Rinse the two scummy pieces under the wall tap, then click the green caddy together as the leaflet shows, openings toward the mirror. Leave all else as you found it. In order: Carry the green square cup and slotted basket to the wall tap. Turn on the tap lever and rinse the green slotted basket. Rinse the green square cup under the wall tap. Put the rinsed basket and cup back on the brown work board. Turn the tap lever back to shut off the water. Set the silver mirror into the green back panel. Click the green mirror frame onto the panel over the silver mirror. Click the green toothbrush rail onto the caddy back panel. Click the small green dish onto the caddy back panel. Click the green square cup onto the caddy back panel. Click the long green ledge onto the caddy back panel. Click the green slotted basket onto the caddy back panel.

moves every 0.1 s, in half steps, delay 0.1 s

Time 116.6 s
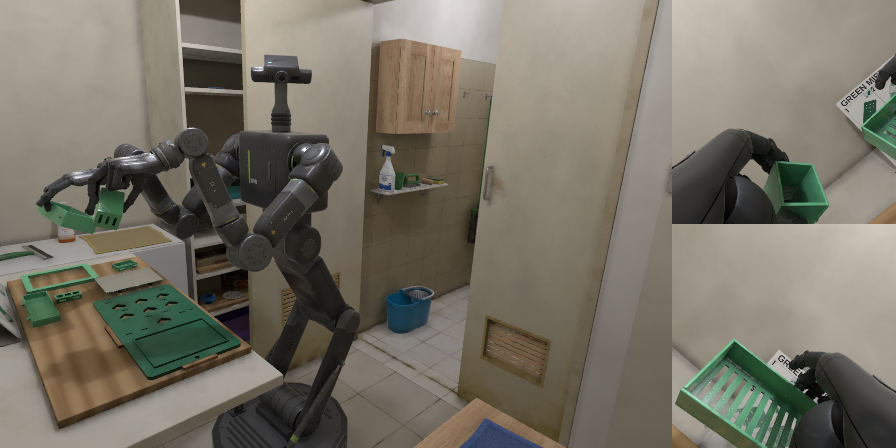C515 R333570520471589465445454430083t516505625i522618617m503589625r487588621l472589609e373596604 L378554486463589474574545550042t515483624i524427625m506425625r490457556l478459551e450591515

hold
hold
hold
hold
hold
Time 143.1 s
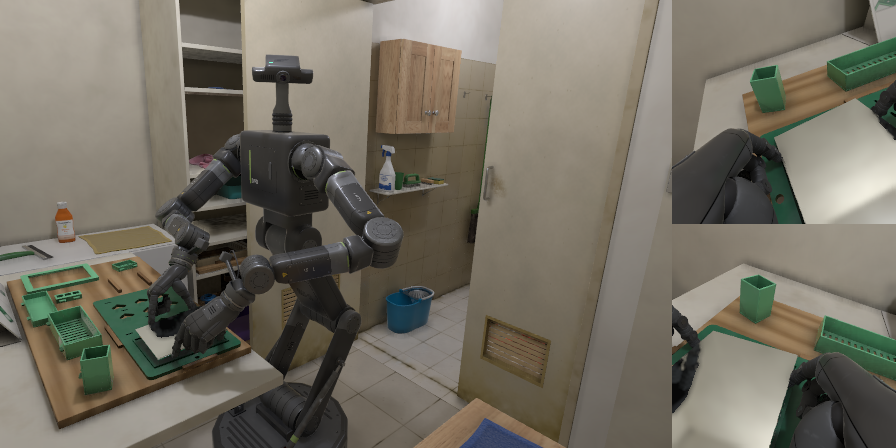C515 R403632497526592471426500433064t516492622i516597626m506543575r490540566l479539559e371590598 L429632469474592528573500568065t516508623i515401626m506456574r490460566l478461559e533577499

hold
hold
Ri501501500
Li503501500
hold
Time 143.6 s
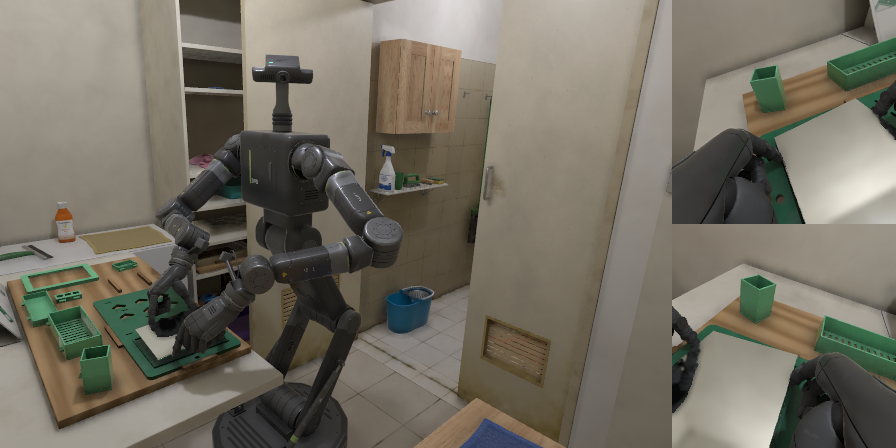C515 R403632497526592471426500433064t516492622i515598626m506543575r490540566l479539559e371590598 L429632469474592528573500568065t516509623i515401626m506456574r490460566l478461559e533577499

R506496500500500500500i502500500 L494496508
R504498500 L492496508500504500500
R504498500500502500500 L490498506
L490498506500506502500i503502501
hold
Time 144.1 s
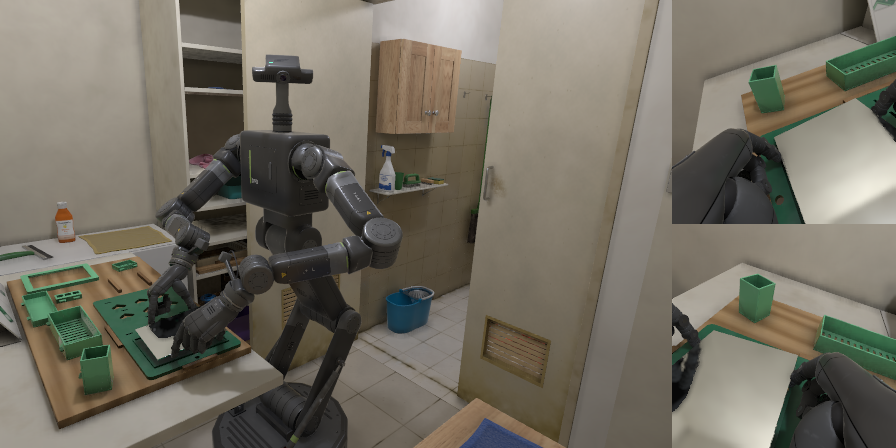C515 R403632497526592471425500434064t516492622i515597626m506543575r490540566l479539559e372590598 L428632469475592529574499567065t516508623i515401625m506456574r490460566l478461559e532578499

Li503503501
hold
hold
Ri502500500 Li503503501
L494496510502502500500
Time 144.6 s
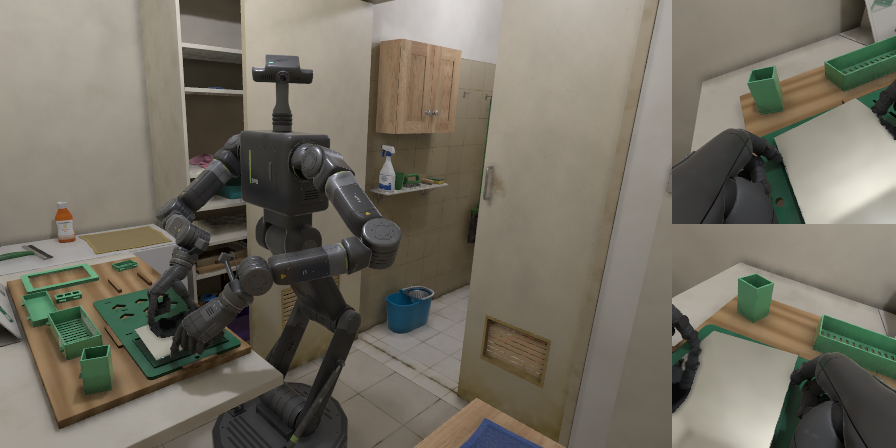C515 R403632497525592471425500434064t516492622i515597626m506543575r490540566l479539559e372590598 L428632469474592529575500566065t516509623i515402626m506456574r490460566l478461559e532578499

hold
Ri503500500 Li503503501
Ri503499501
hold
Ri503499501 Li503503501
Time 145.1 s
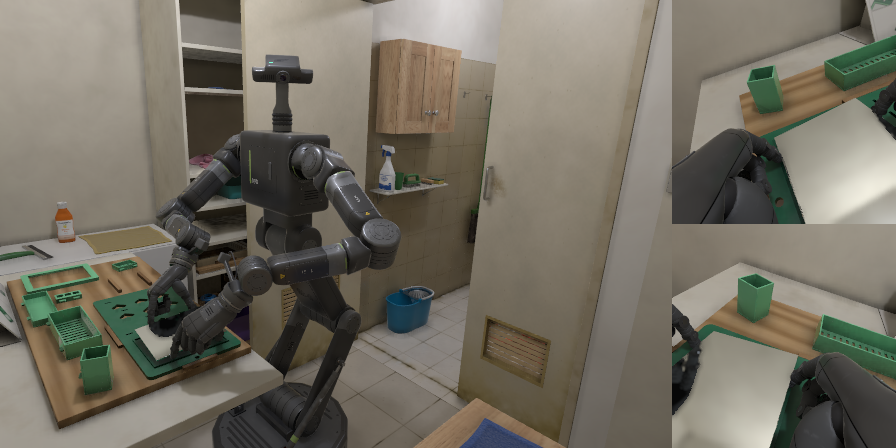C515 R403632497525592471424500434063t516492622i515597626m506543575r490540566l479539559e372590598 L428632469475592529575499567064t516509623i515402626m506456574r490460566l478461559e531578499

hold
hold
hold
hold
Ri503500500
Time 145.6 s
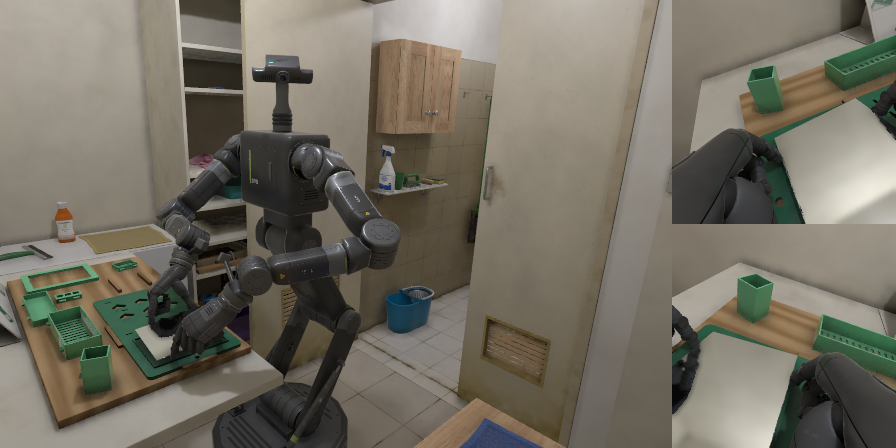C515 R403632497525592471424500435063t516492622i516597626m506543575r490540566l479539559e372590598 L428632469475592529575499567064t516509623i515403626m506456574r490460566l478461559e531578499

Li504503501
hold
hold
Ri502500500
hold
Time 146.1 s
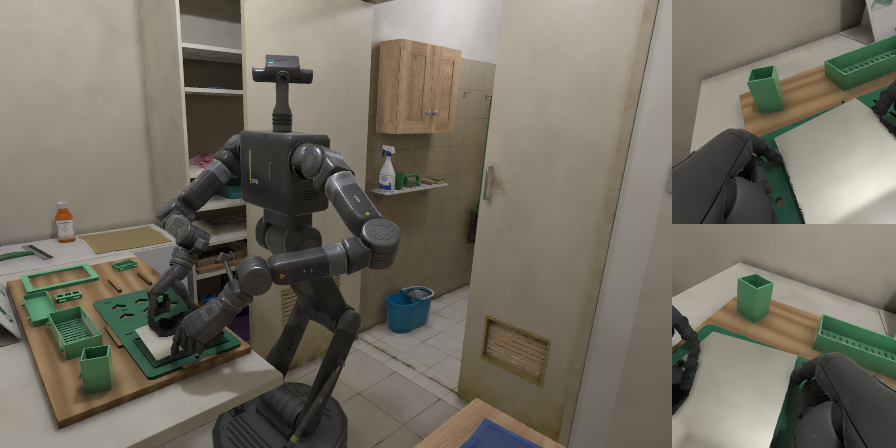C515 R403632497525592471424500435063t516492622i516597626m506543575r490540566l479539559e372590598 L428632469475592529575499567064t516509623i515403626m506456574r490460566l478461559e531578499

hold
hold
Ri502500501
Ri502499501
hold
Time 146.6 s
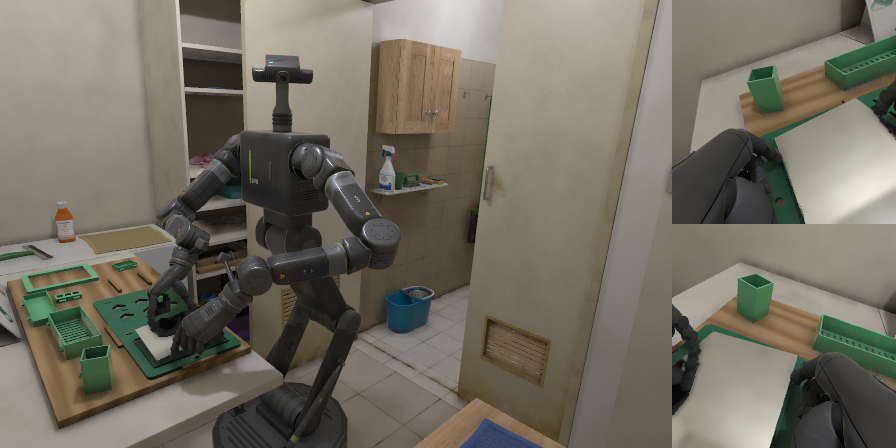C515 R403632497525592471424500435064t516492622i515597626m506543575r490540566l479539559e372590598 L428632469475592529575499567064t516509623i515403626m506456574r490460566l478461559e531578499

hold
Ri503500500
hold
hold
Ri503501500
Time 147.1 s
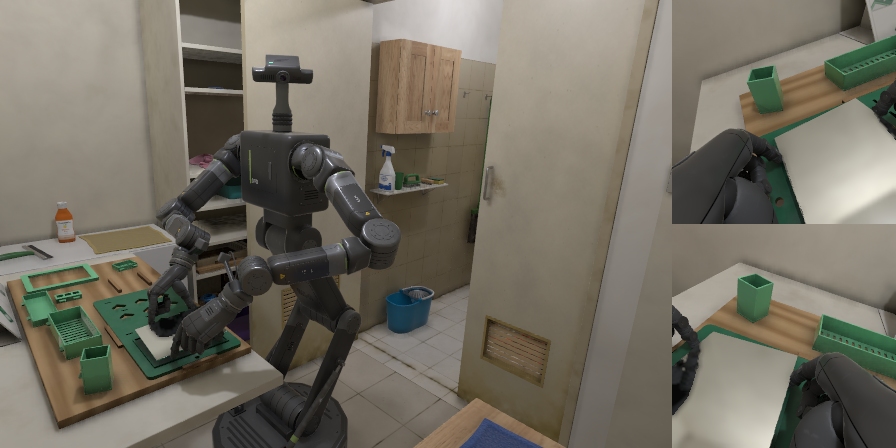C515 R403632497525592471424500435063t516491622i515597626m506543575r490540566l479539559e372590598 L428632469475592529575499567064t517509623i515403626m506456574r490460566l478461559e531578499

L494494510500502502500
hold
hold
hold
Ri502499500
